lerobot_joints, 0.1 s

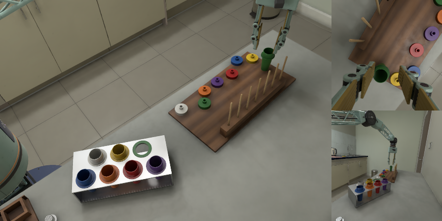R joints 30 67 43 0 71 -50, 953 -532 949, -2 1 -100, -34 94 2, 55. Torso joints 173. Base. Camera 174 -884 1633, 39 48 -79, 70 -71 -9
{"j1.pos": 29.9, "j2.pos": 67.2, "j3.pos": 43.5, "j4.pos": -0.1, "j5.pos": 70.6, "j6.pos": -49.7, "grip.pos": 31, "t1.pos": 172.9, "forward.pos": 0.0, "left.pos": 0.0, "turn_left.pos": 0.0}

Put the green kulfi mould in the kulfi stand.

{"j1.pos": 29.5, "j2.pos": 69.9, "j3.pos": 37.5, "j4.pos": 0.1, "j5.pos": 72.7, "j6.pos": -49.4, "grip.pos": 31, "t1.pos": 172.9, "forward.pos": -0.1, "left.pos": 0.0, "turn_left.pos": 0.0}
